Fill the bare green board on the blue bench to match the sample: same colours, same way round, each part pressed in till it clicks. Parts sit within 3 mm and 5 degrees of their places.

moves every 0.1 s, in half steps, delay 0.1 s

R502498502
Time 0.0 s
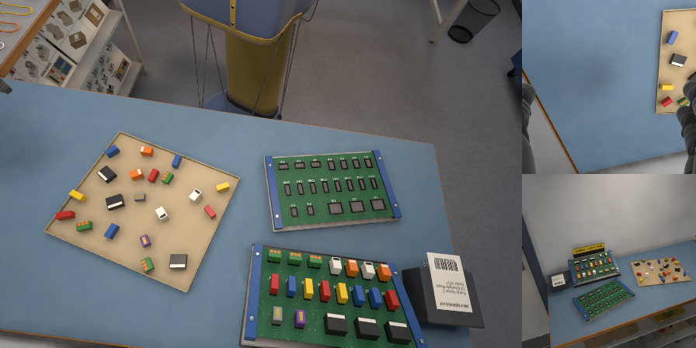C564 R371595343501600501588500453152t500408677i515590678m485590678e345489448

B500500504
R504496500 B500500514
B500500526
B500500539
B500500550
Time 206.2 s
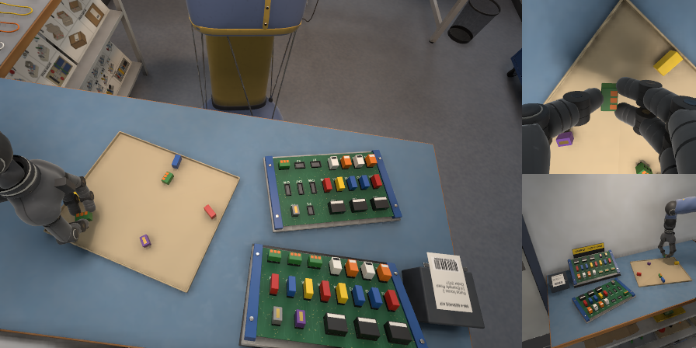C564 R417642292500600500474500597012t500483675i515517678m485517677e352528375

R592462535502504500500
R596470534502504500500e545480473
R600480534502504500500e549482471
R600488536502504500500e549490469
R598494536502504500500e551496467
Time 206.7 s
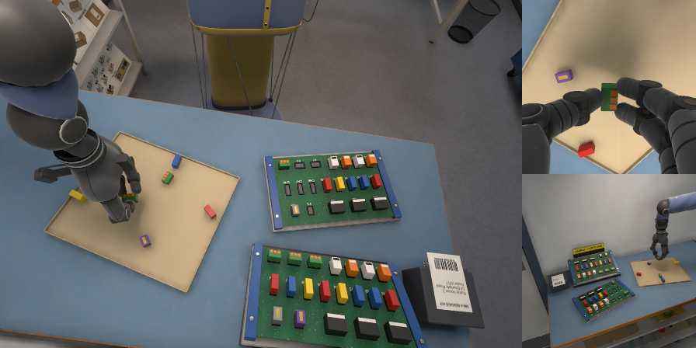C564 R443634300499600500478499598012t500483675i515517678m485517677e362522370

R598498536502504500500e551498467
R598498536502504498500e551498469
R596496536502504498500e553498470
R598496536500504500500e559500468
R600498536500504500500e572482472
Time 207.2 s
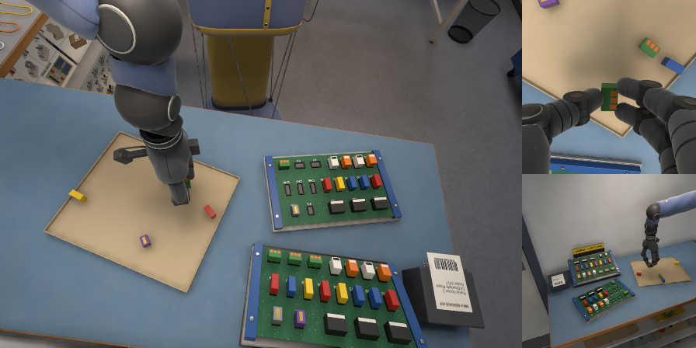C564 R470634310499600501482498598012t500483675i515517678m485517677e378519361

R598498534502504498500e577466482
R598496536502504498500e574478480
R596496536502504500500e570496475
R596496534500504500500e570502475
R598498534500504498500e572504476
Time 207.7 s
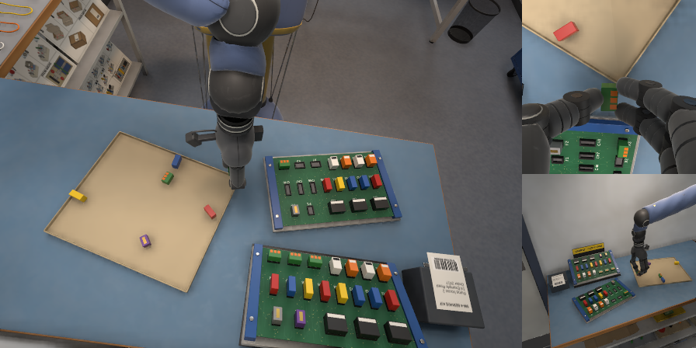C564 R499634320499600502487498599012t500483675i515517678m485517677e404513353

R598504536502504498500e574508476
R596508536502504500500e576512476
R596516536500504500500e580518478
R596522536500504498500e578520480
R584524531
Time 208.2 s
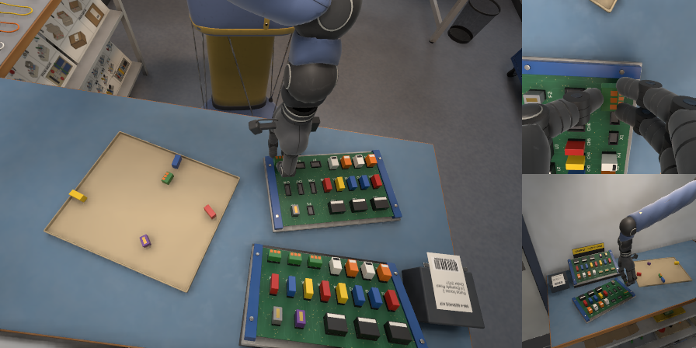C564 R524637328499600503490497599012t500483675i515517678m485517677e423514348

R569522525500502498500
R548518519502502500500
R527512511
R513504507
R504500504
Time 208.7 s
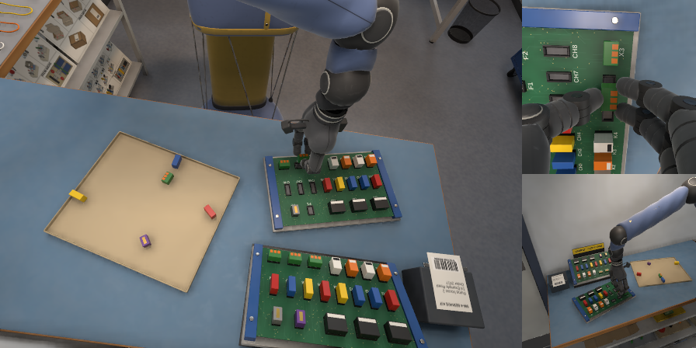C564 R538643333499600504492496600012t500483675i515517678m485517677e438519344

R502498502498500498500
hold
hold
R498508504502502500500
R496518504
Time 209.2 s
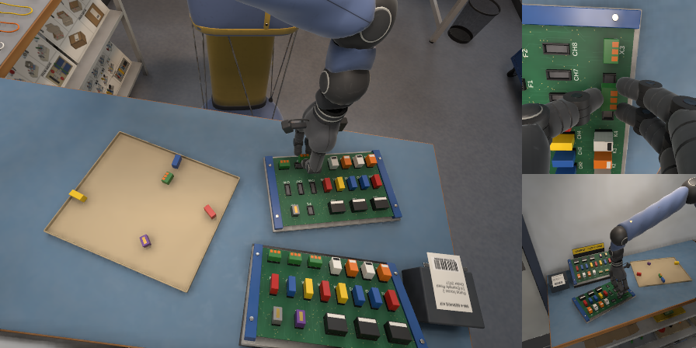C564 R538643333500600504492496600012t500483675i515517678m485517677e437519344

R498524502
R500524502
R502522502
R502520502
R502518502
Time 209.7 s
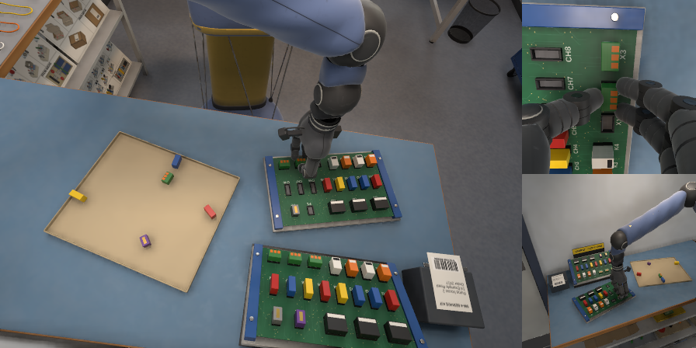C564 R538650333500600504493496600012t500483675i515517678m485517677e437524342

R500520502t500517493i500483493m500484494
R500522502t500518492m500485494
R500516502
R500502502e504498502
R500488502
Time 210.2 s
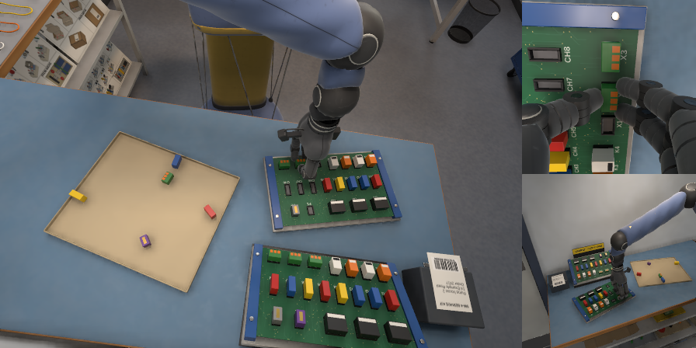C564 R537650333500600504493496600012t500483675i515517677m485517677e438524342

R500488504
R500488504
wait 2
R502492502t500516494i500487495m500488496
R502496502t500511496i500491497m500492497
Rt500504499i500497499m500497499
Rt500499500i500501500m500501500
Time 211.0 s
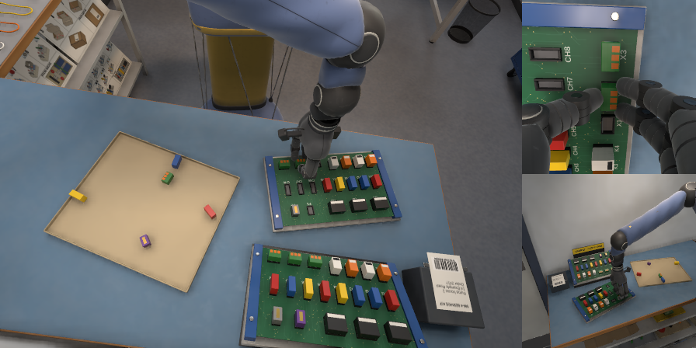C564 R537650333500600504493496600013t500482676i515517678m485518678e437524342

Rt500498500i500502500m500502500
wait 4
R502492504
R502484504
R500472502
R498464502t500497500i500504500m500502500
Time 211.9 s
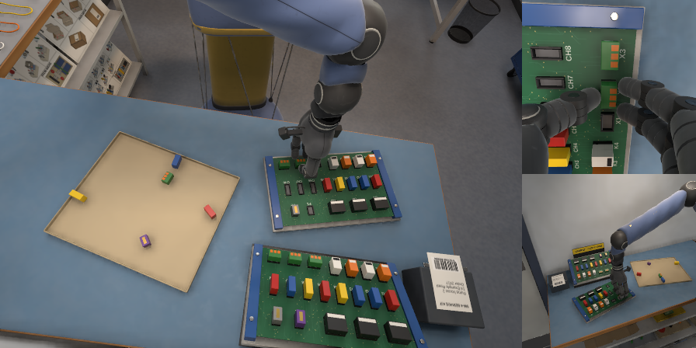C564 R538648333500600504493496600017t500480676i515519678m485520678e437523343

R492460501500496500500t500496500m500503500
R480458498500492500500i500504500m500503500
R459458496500486500500t500497500m500503500
R441462494498478502500e450466519
R423470490498470502500e436468523
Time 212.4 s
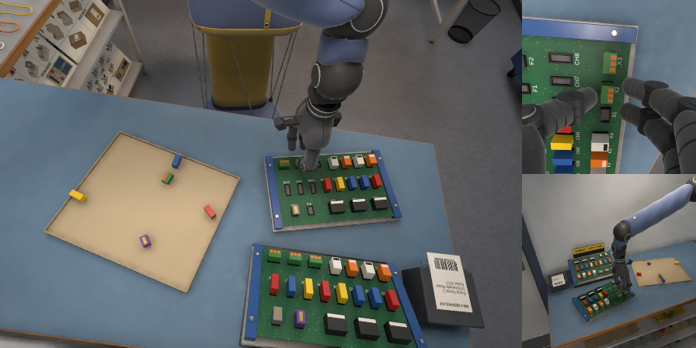C564 R530637332500600504484496599026t500475676i515523678m485523678e427514347

R410480489500466500500e422478522
R404488488500464500500
R404494488498464502500
R406498488498464502500
R404500488498464500500e419496529
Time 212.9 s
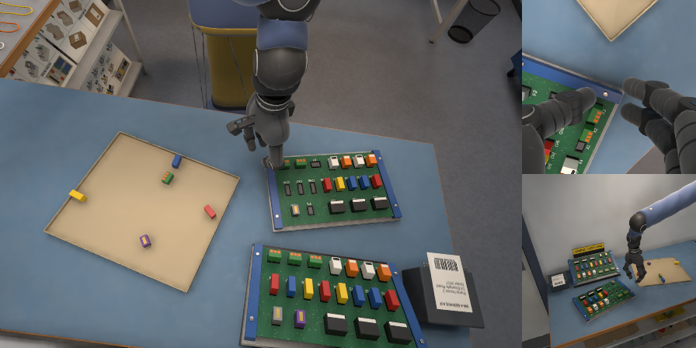C564 R507633329499600502455498589027t500474676i515524678m485524678e409510353

R404502490500464500500e419498531
R404508490500464500500e423506528
R404518488498466500500e424512526
R404524488498466500500e426518526
R404530488498464500500e426524526
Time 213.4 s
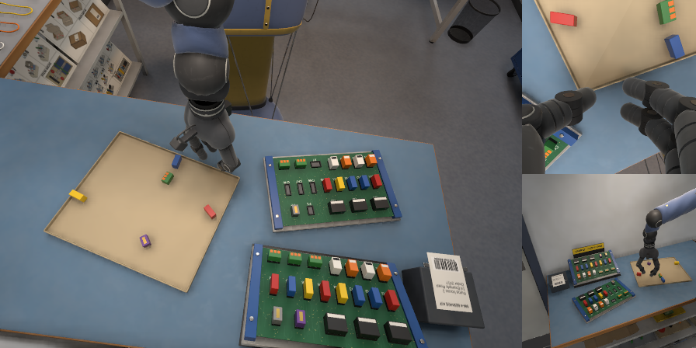C564 R480636325500600501427499569027t500474676i515524678m485524678e386510362

R406532490498464500500e430526527
R419530490498470500500e436536521
R435526493498476502500e439556510
R455520495498482502500e454548507
R474514497500490500500
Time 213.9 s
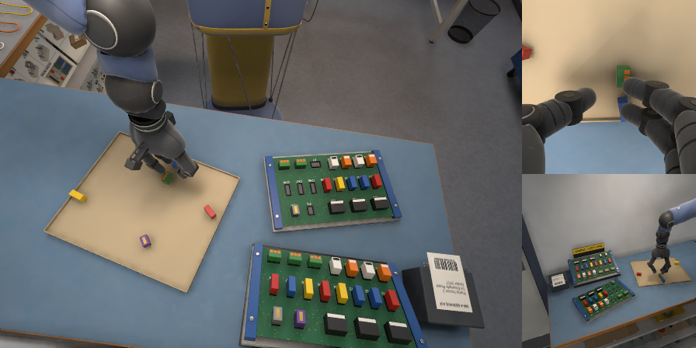C564 R456645322500600500410500543027t500474676i515524678m485524678e366519369

R490504499
hold
hold
R500506502500500502500
R500516502
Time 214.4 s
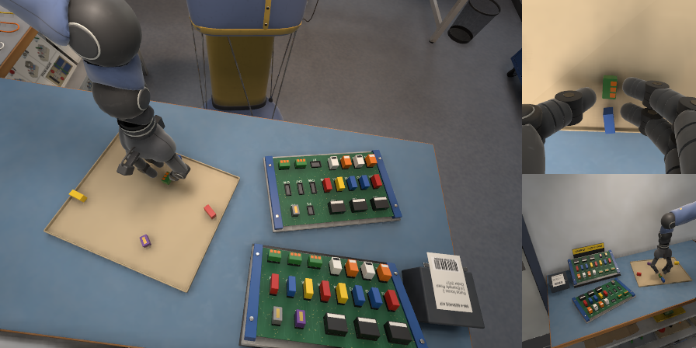C564 R452648322500600500408500539027t500474676i515524678m485524678e363522369

R500524502
R500526502t500503500i500498500m500497500
R502520502i500497499m500498499
R502512504t500502500i500498500m500498500
R502504504t500503499i500497499m500497499
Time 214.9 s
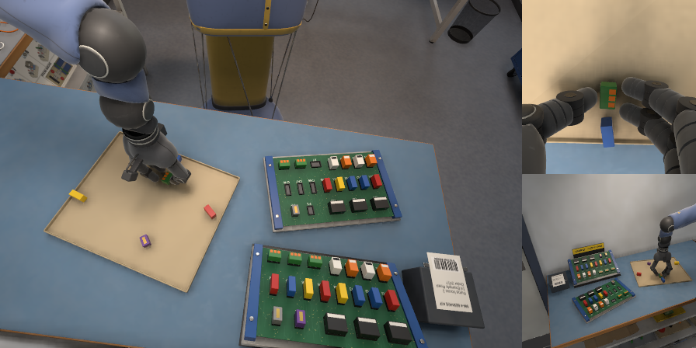C564 R452654321500600500408500539023t500477676i515522678m485522677e364526367

Rt500508497i500493498m500494498
Rt500500501i500499500m500501500
Rt500503499i500497499m500498500
Rt500510496i500492497m500493498
Rt500519492i500486495m500486495
